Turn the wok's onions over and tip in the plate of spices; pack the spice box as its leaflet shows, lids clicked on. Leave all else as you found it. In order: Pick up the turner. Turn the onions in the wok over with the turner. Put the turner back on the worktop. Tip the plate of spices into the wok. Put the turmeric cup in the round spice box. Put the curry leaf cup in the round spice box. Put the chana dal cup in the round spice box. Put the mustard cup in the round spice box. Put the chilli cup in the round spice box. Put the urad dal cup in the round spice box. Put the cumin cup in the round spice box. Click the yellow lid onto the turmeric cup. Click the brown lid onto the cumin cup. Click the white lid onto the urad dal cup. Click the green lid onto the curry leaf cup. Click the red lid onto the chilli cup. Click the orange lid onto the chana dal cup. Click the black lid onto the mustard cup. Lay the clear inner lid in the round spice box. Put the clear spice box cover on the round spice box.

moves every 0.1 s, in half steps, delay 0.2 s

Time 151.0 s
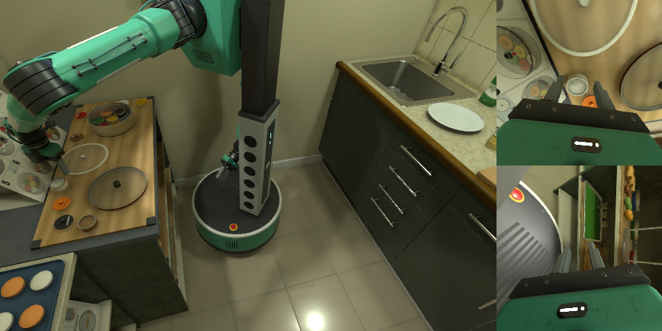C545 R466775494445555437453417469034e510667577 L329681418500600500598500482059e394573379

L502500493
hold
hold
hold
hold
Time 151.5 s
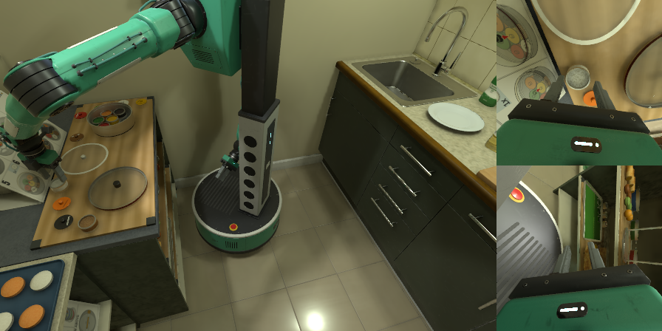C545 R466775494445555437453417469034e510667577 L328683411500600500598500482059e394572379

hold
L503498503
hold
hold
hold
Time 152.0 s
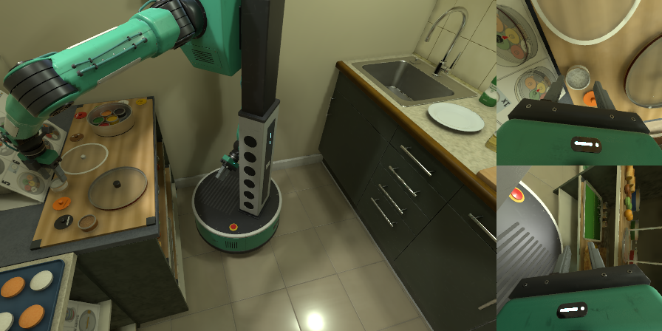C545 R466775494445555437453417469034e510667577 L328684411500600500598500482059e394573379

hold
hold
hold
L499500496500498500505
L497508490
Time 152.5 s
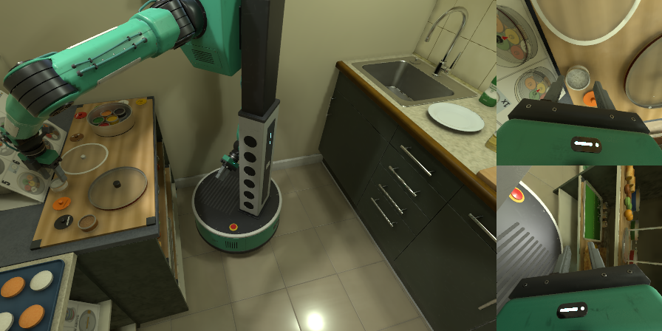C545 R466775494445555437453417469034e510667577 L328684412500600500598500482059e394573379

L497520490500500500500
L500530494
L501528498
L502520499
L502508499
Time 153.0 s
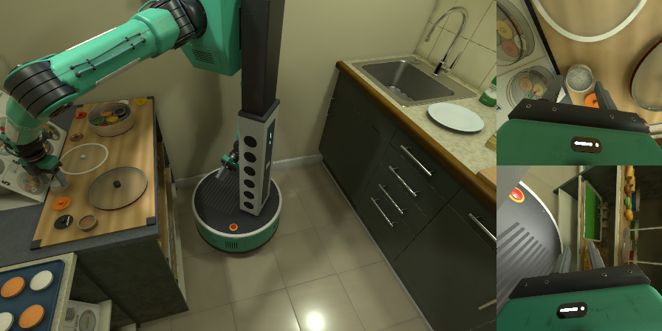C545 R466775494445555437453417469034e510667577 L327689409500600500599500483064e392574380

hold
hold
L502498501500500500474
hold
hold
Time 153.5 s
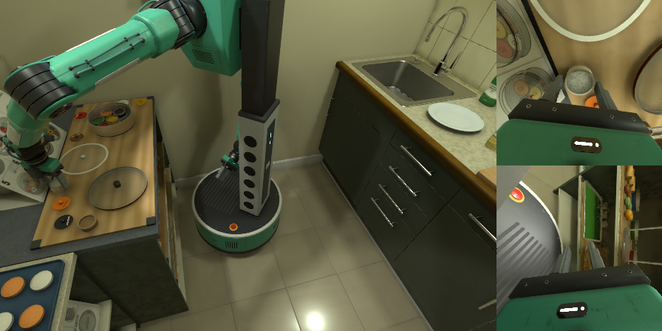C545 R466775494445555437453417469034e510667577 L327691409500600500599500483064e391575381

L502496501
L502494501
L502480501
L502462501
L503432503
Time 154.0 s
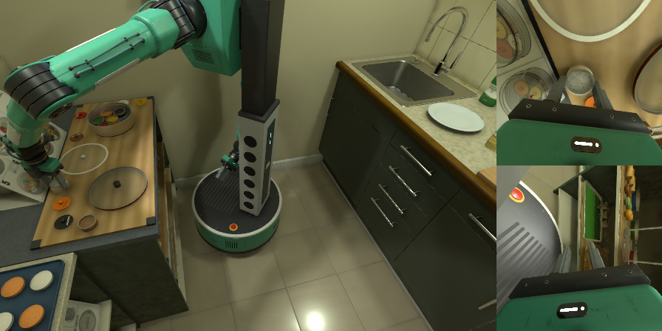C545 R466775494445555437453417469034e510667577 L327690409500600500599500483053e391575381

L505410511500496500500
L514416538500488500500
L524438568500480500500
L528466592500472500500
L531488603500468500500
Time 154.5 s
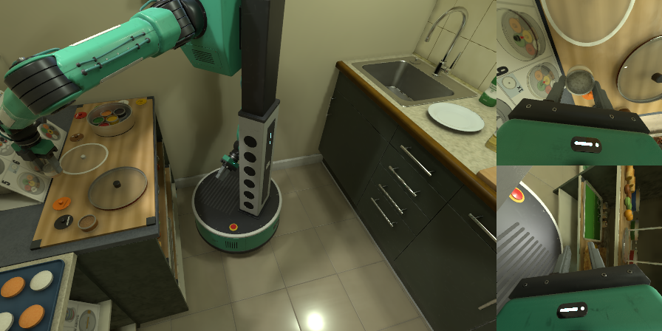C545 R466775494445555437453417469034e510667577 L329672415500600500599500489053e398570376

L534498607500468500500
L534498605500468500500
L534496605500468500500e457516526
L534496605500468500500
L532496605501468502500
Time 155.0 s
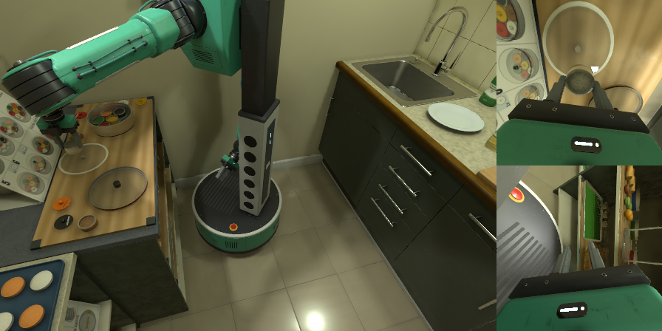C545 R466775494445555437453417469034e510667577 L337670442500600500598500518053e392573380

L536500604500468500500
L534498605500468500500
L534496605502468501500
L534496605502468501500e446528562
L534498605500468500500e444530569
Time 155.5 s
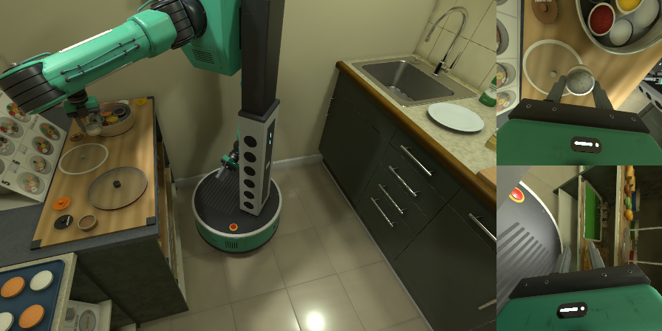C545 R466775494445555437453417469034e510667577 L345670471500600500589500547053e379579391

L533496603500470500500e447530572
L531498595502472499500e454528570
L521506565502480499500e470522551
L512514530501490502500e487518528
L506512509
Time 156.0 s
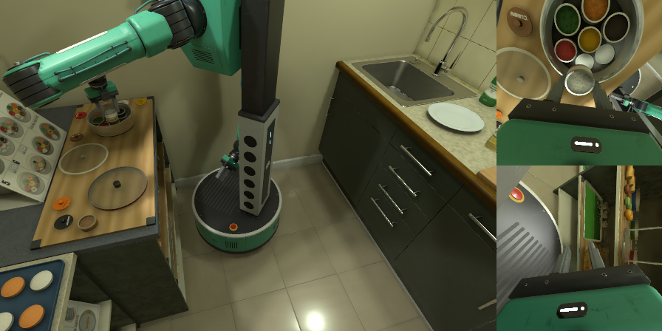C545 R466775494445555437453417469034e510667577 L353670498501600500573499569053e365587408

hold
hold
hold
hold
hold
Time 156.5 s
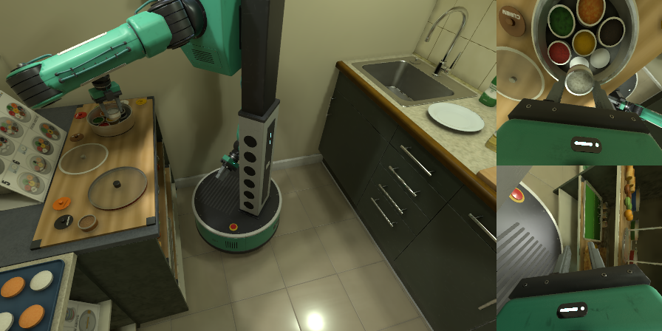C545 R466775494445555437453417469034e510667577 L354673499500600500571500571053e363590412

hold
L502510499
L502528499
L502552499
L502568499
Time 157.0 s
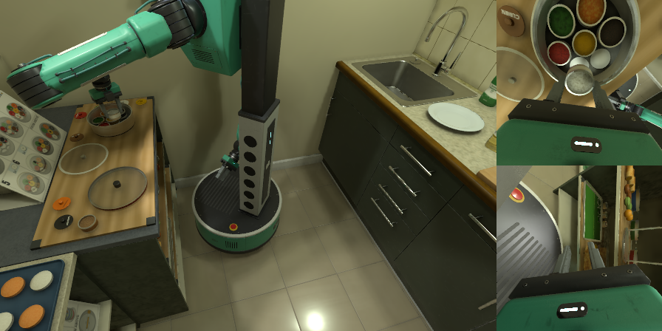C545 R466775494445555437453417469034e510667577 L354675499500600500571500571053e363590412

L502560499
L502542501
L502526501
L502518501
L502508501
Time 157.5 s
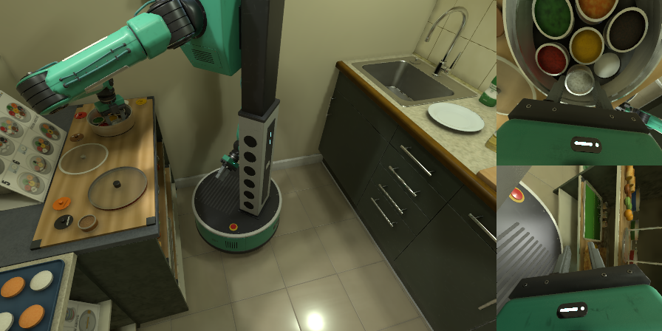C545 R466775494445555437453417469034e510667577 L354689499500600500571500571053e364597415

hold
hold
L504504501500500500514
L504504501500500500506
hold
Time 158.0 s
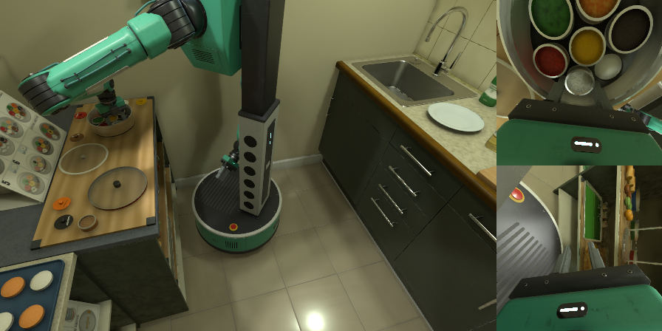C545 R466775494445555437453417469034e510667577 L354691499500600500571500571055e364598416

hold
L502496499
hold
L502488501
L502474501
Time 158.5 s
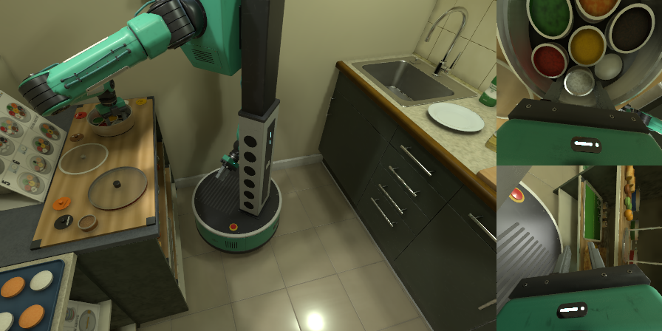C545 R466775494445555437453417469034e510667577 L354691499500600500571500571059e364598416

L502448501
L502420499e496460485
L503416481498498501500
L510440450
L517470421
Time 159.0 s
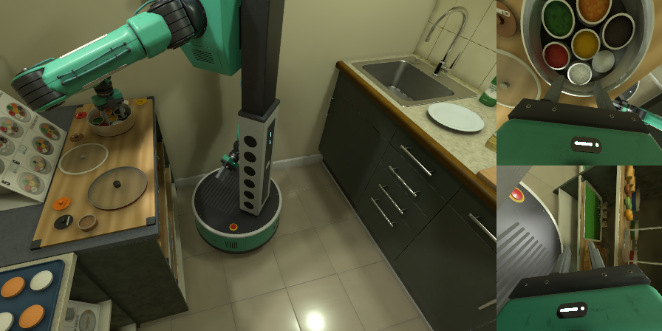C545 R466775494445555437453417469034e510667577 L354678499500600501571500571059e363593413

L520490402500498500500
L520500395
L520504394499498498500
L520504395
L520504395500498500500
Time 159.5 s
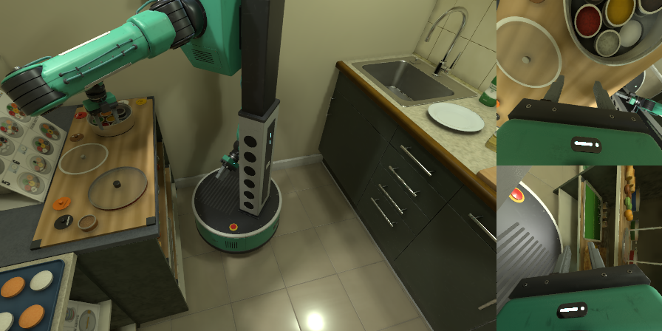C545 R466775494445555437453417469034e510667577 L358673475500600500569500572059e376583395

L520504394500498500500
L520504394
L520504394500498500500
L520504394500498500500
L520504394
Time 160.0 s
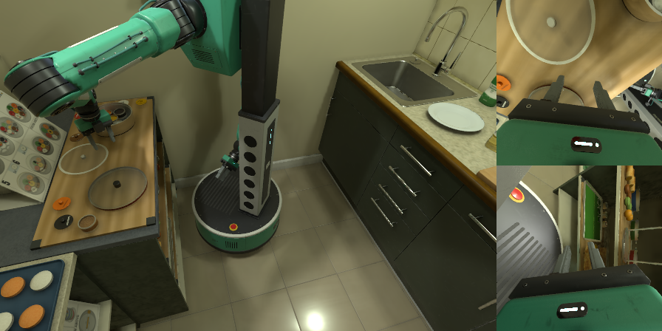C545 R466775494445555437453417469034e510667577 L362675446500600500568500573059e396572378

L520504395500498500500e568462474
L520504395500496500500
L520504395
L520504394
L518504394499498498500
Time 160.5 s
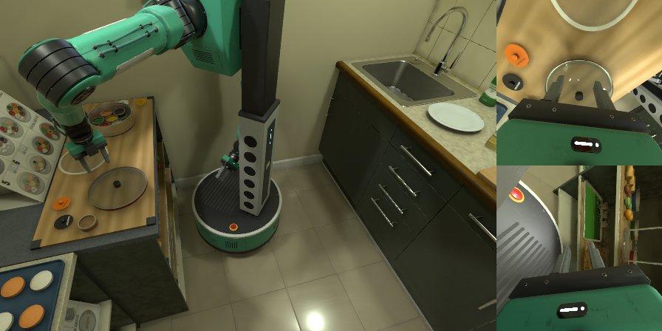C545 R466775494445555437453417469034e510667577 L367676417500600501567500575059e414560370

L520506394e538478494
L520506395500498500500e536482495
L519512400e522488498
L518524402498496501500e508500498
Re499498498 L514526420
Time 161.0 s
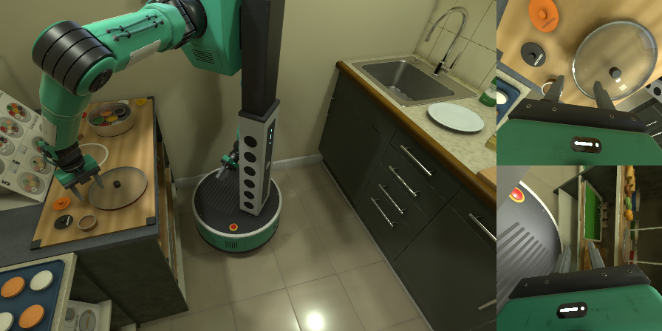C545 R466775494445555437453417469034e510667577 L372678388500600501566499576059e426552367

L508518444
L506510469
hold
hold
L502498501
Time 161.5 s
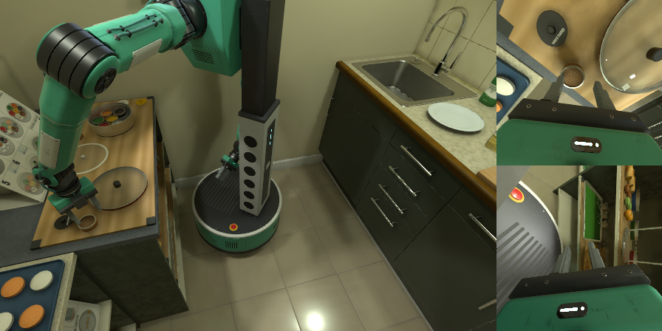C545 R466775494445555437453417469034e510667577 L374683372500600500564500576059e427552367

hold
hold
hold
hold
hold
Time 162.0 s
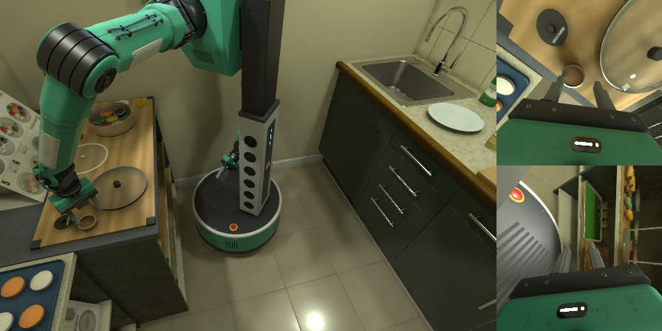C545 R466775494445555437453417469034e510667577 L375683372500600500564500577059e427552367

L498500494500500500505
L494506485
L493520483
L495530489
L497530495
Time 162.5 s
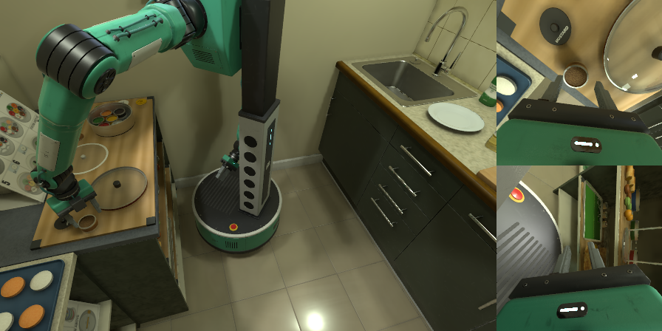C545 R466775494445555437453417469034e510667577 L374684370500600500564500577064e427553367

L499522498
L502510501
hold
hold
hold
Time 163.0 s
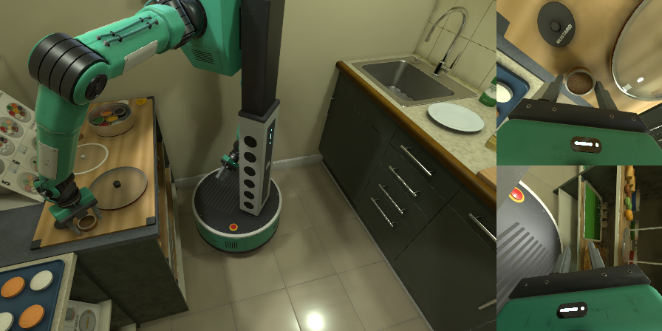C545 R466775494445555437453417469034e510667577 L373691368500600500564500577064e421557368

L500498500500500500474
hold
hold
L502498501
L502496501
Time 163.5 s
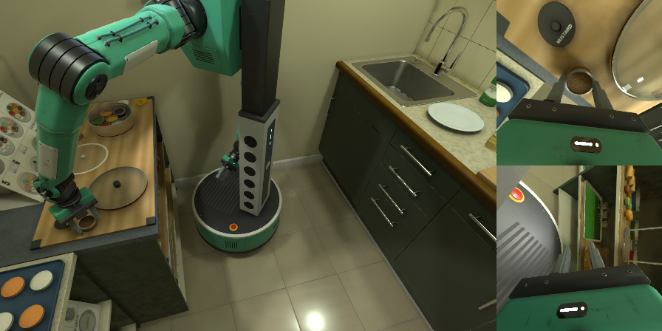C545 R466775494445555437453417469034e510667577 L373691368500600500564500577052e421557368

L502482501
L501464502
L503436503
L501414512500498500500
L500418539500492500500
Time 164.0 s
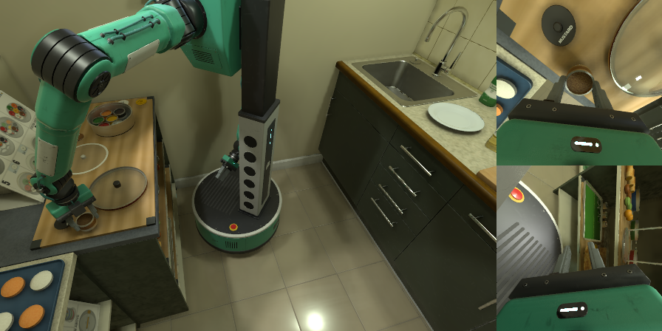C545 R466775494445555437453417469034e510667577 L373686368500600500564500576052e424555367

L495440569500486500500
L491468591500482500500
L490488602500482500500
L489496608500482500500e471518501
L489498608500480500500e469526500
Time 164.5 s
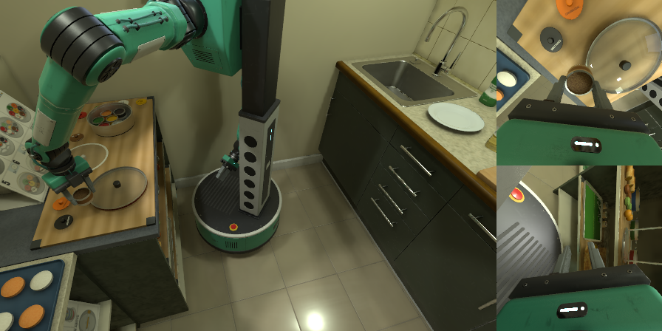C545 R466775494445555437454417469034e510667577 L371670384500600500556500583052e432547367

L491498606501480502500e465528501
L493498607501480502500e456534505
L491496608502480499500
L491496606502480499500
L491498606500480500500
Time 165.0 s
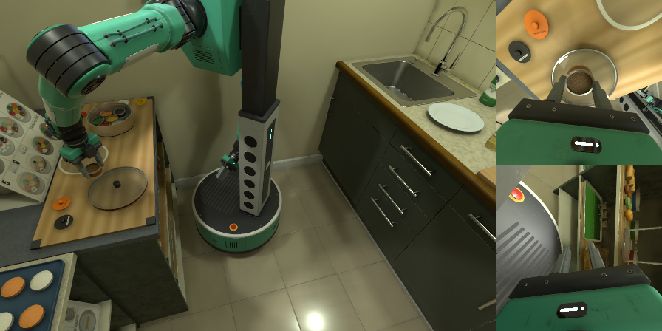C545 R466775494445555437453417469034e510667577 L369671410500600499541501591052e422553368

L491498608501480502500
L491496608501480502500
L491496606500480500500
L492498605500480500500
L492498605501480502500
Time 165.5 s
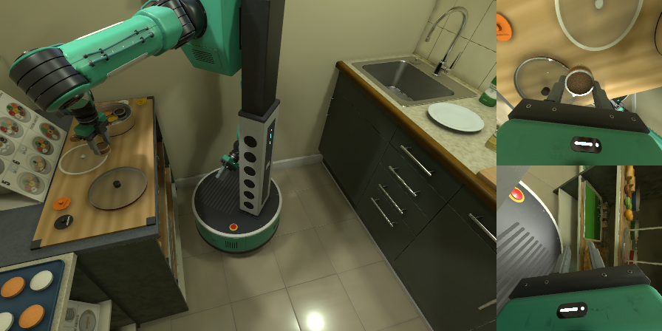C545 R466775494445555437453417469034e510667577 L366670441500600500522500598052e406565373

L491496606501482502500
L491496608502482499500
L493498607502480499500e425548567
L492498605501480502500e426542573
L492496605501480502500e430538578
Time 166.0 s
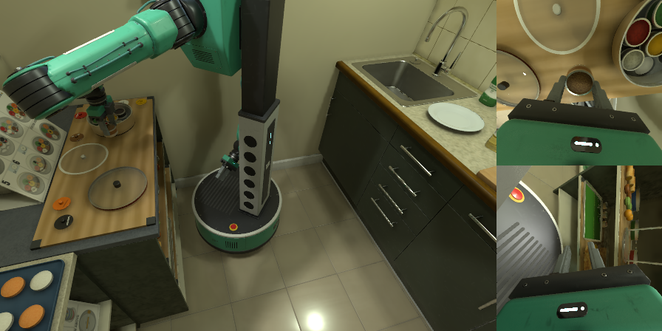C545 R466775494445555437453417469034e510667577 L363670470501600500504500600052e385579385

L492496605500480500500
L492496605500480500500
L492498605501482502500
L492498603501482502500
L494498595501482502500
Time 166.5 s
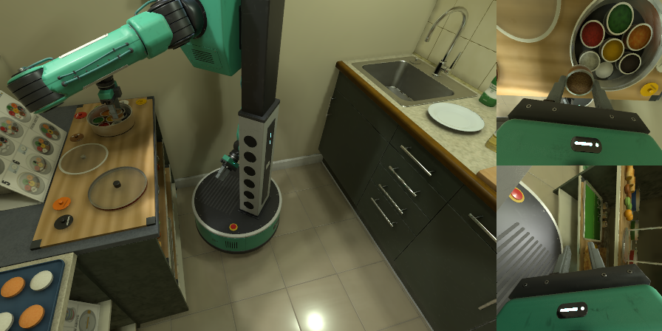C545 R466775494445555437453417469034e510667577 L360670499501600500485500599052e367590407

L498506563502488501500
L499514529
L502510508500498500500
hold
L502498501500500500500
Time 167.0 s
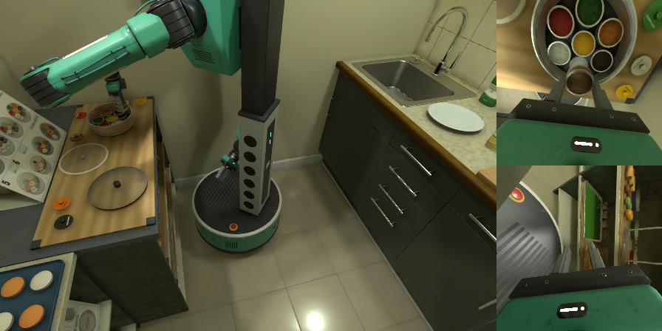C545 R466775494445555437453417469034e510667577 L358673516500600500474500597052e359598425

hold
L502498499
hold
hold
hold
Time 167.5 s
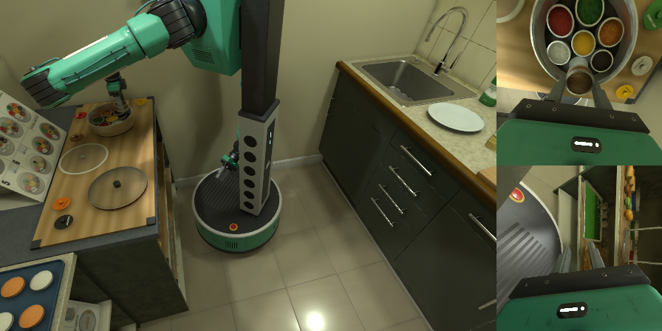C545 R466775494445555437453417469034e510667577 L358673516500600500474500597052e359599426

hold
hold
hold
L504512499e499498502
L503528497
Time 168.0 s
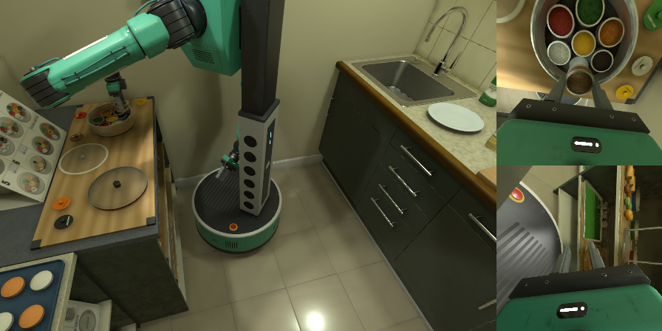C545 R466775494445555437453417469034e510667577 L358673516500600500474500597052e359599425

L503550497
L504566499
L504560501
L502542501
L502528501
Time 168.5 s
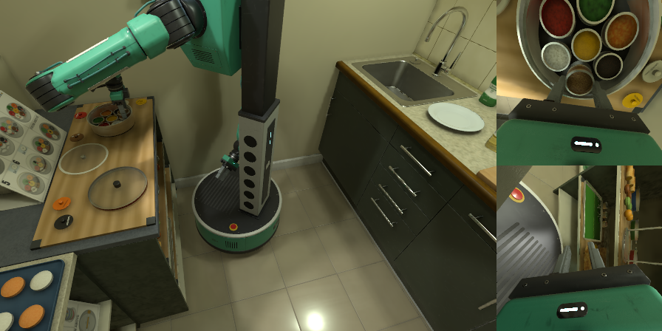C545 R466775494445555437453417469034e510667577 L358685515500600500474500597052e360602427

L502520501
hold
hold
hold
L502504501500500500514
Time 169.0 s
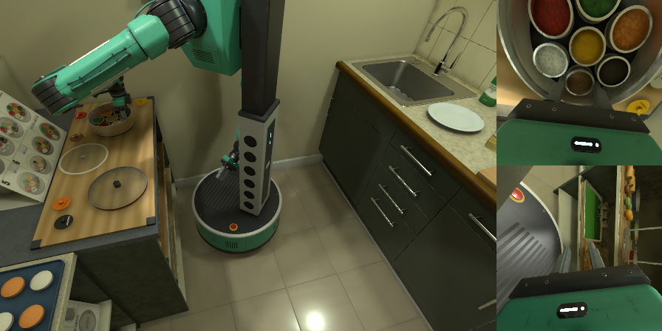C545 R466775494445555437453417469034e510667577 L358691515500600500474500597052e361606428

L502504499500500500507
hold
L502498501
L504494501
L504484501
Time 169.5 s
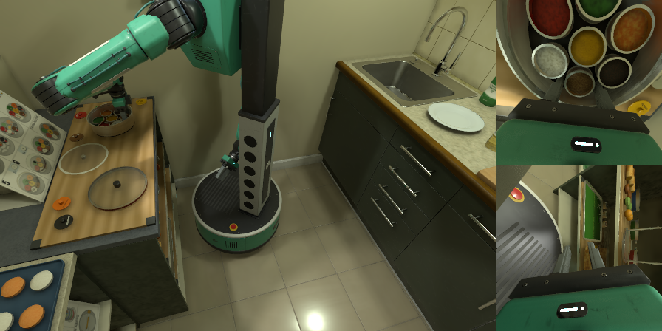C545 R466775494445555437453417469034e510667577 L358692515500600500474500597059e361606428

L502468499
L501442502e490472494
L502420506e487464497
L505416528e482470517
L506428554
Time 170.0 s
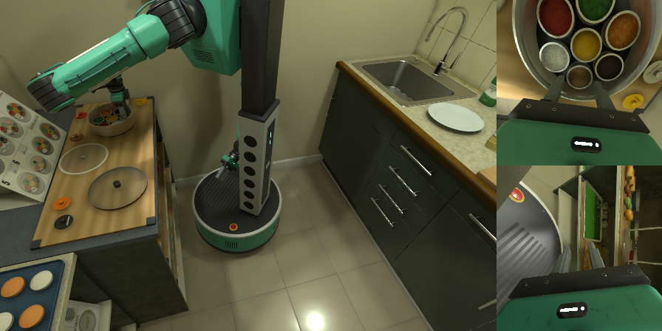C545 R466775494445555437453417469034e510667577 L358685515500600501474500597059e360603427

L506458579498500501500
L508484593
L508494601
L508500601500498500500e485514599
L511514596e492516597
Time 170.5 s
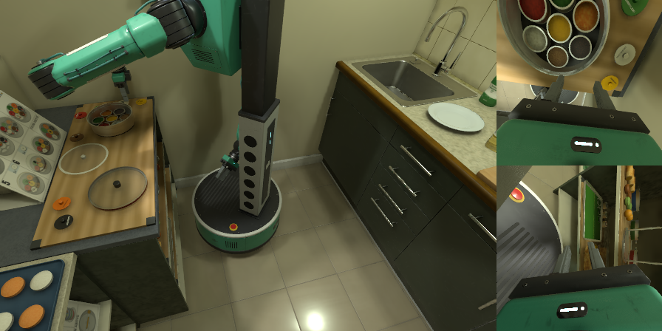C545 R466775494445555437453417469034e510667577 L359670533500600500474500597059e354601440

L509528589e501522591
L507548575
L506562556
L505554536502500501500
L504534522
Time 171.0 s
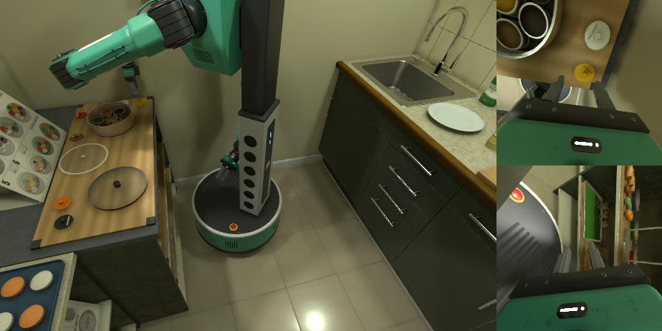C545 R466775494445555437453417469034e510667577 L361679557501600499473501596059e353606465

L503516510
hold
hold
hold
hold
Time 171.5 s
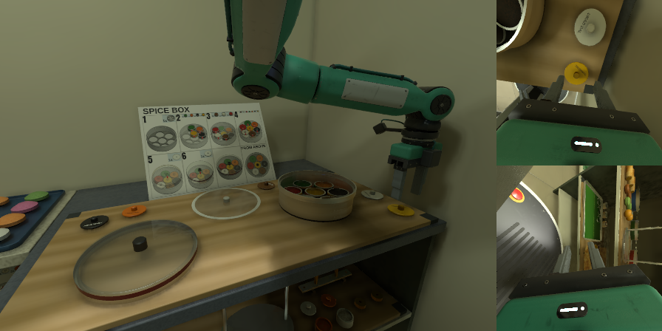C518 R541655268431555547464417543034e629546234 L595565380500600500593500538059e505491375

hold
L498498498
hold
hold
hold
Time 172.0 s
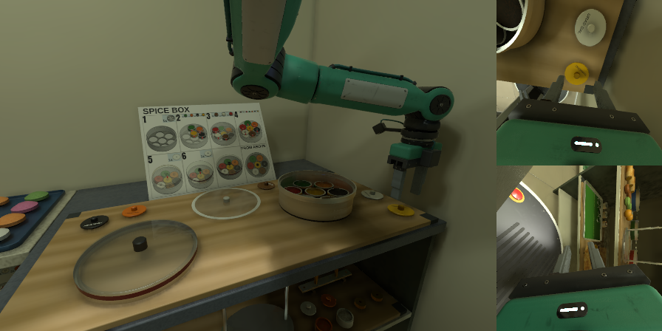C518 R541655268431555547464417543034e629546234 L595565380500600500593500538059e505490375

hold
hold
hold
L496508499500500500469
L494516497
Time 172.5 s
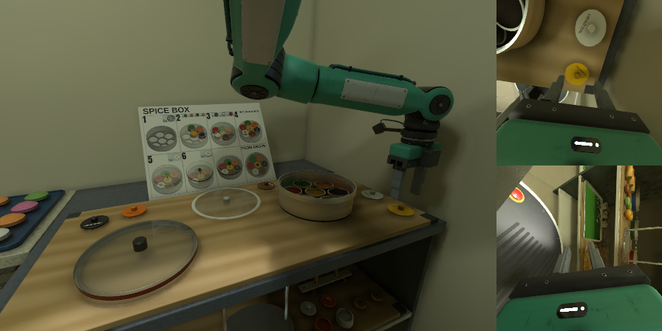C518 R541655268431555547464417543034e629546234 L595565380500600500593500538059e505490375

L493528495
L495534495
L499530496e505510495
L500522500e508504499
hold
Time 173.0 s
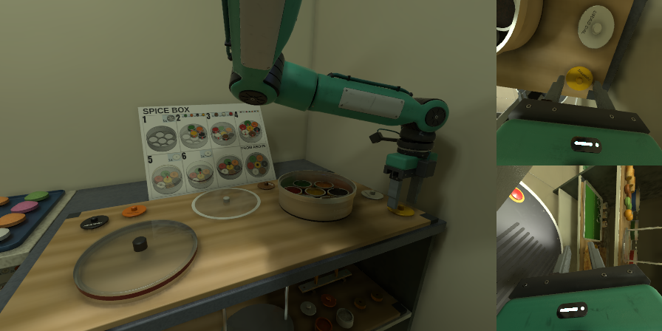C518 R541655268431555547464417543034e629546234 L594572379500600500593500538046e504493373

L500502498
hold
hold
hold
hold
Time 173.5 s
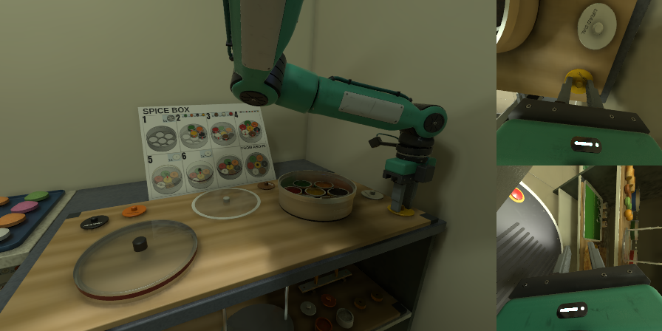C518 R541655268431555547464417543034e629547234 L594574380500600500593500538028e505494373

L499498496500500500472
hold
L500500498
hold
L500492498
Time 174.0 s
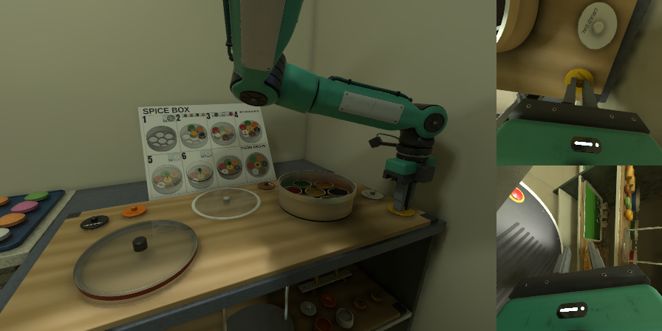C518 R541655268431555547464417543034e629547234 L594574379500600500593500538013e505494373

L500478498
L500452500
L500424500
L488410502
L466414505e464454517
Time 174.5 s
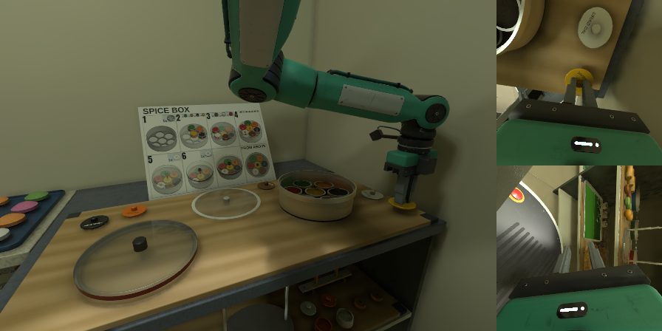C518 R541655268431555547464417543034e629547234 L594567380500600500592500538012e504492374

L439434515
L418462520
L404486523
L400496524
L400500524e414478480
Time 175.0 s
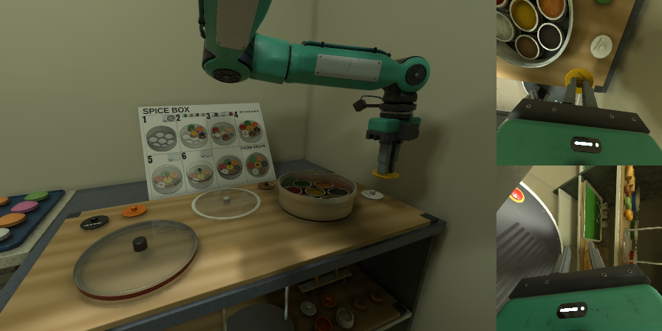C518 R541655268431555547464417543034e629547234 L579550383501600500593500538012e491482377

L402500524e416474477
L404506523
L410518521
L428522516
L451520511500500502500
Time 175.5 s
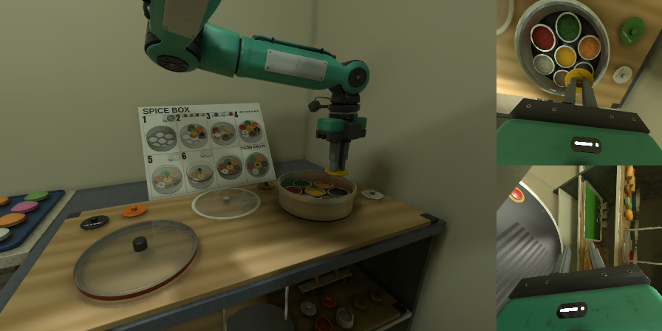C518 R541655268431555547464417543034e629547234 L553551390501600500593499538012e467477370

L473510506
hold
hold
hold
hold
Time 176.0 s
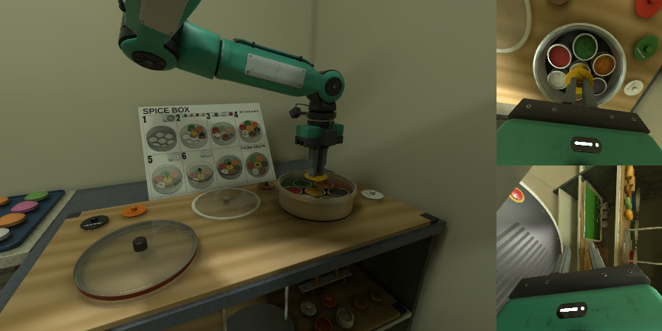C518 R541655268431555547464417543034e629547234 L543555393500600500593500538012e458476366

hold
L502498498
hold
hold
hold
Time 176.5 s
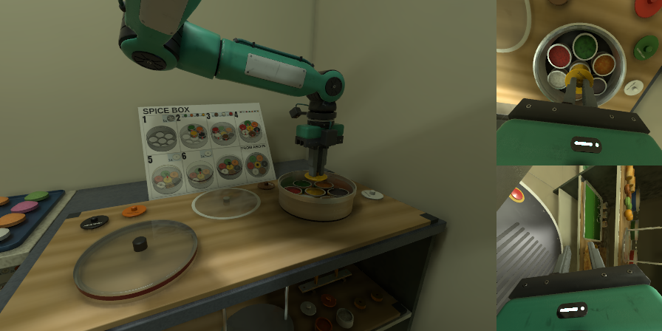C518 R541655268431555547464417543034e629547234 L543555393500600500593500538012e458476366

hold
hold
L504512497
L504528499
L502538500
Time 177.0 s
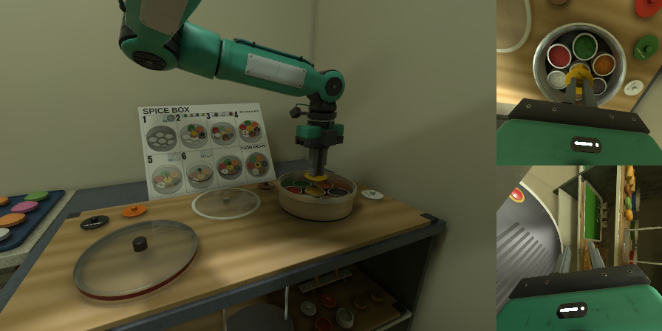C518 R541655268431555547464417543034e629547234 L543555393500600500593500538012e458476366

L502542498e510512501
L501536496
L502526498
L500522498
L502522498
